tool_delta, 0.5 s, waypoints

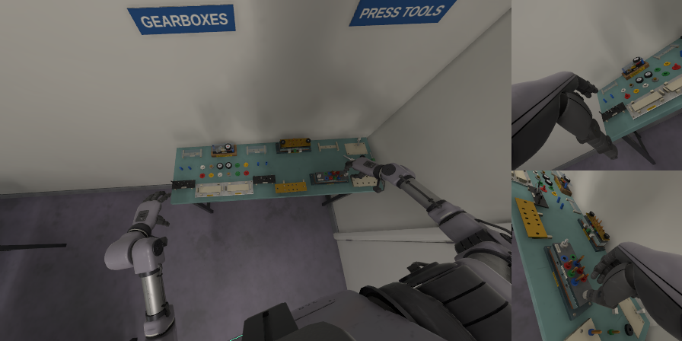R 473 820 305, -3 100 7, -65 -7 76, 20, tips 15 29 124, 22 64 125, 5 64 125, -11 40 66, -27 38 59. L -354 701 107, 1 97 23, 10 23 -97, 96, tips 15 12 123, 26 -105 124, 5 -106 125, -16 -106 122, -40 -102 103. Base. Camera 933, 0 93 36, 100 0 0

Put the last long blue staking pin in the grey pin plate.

R437458518504500548501t500500500i500500500m500500500r500500500l500500500 L500500500 B500500500
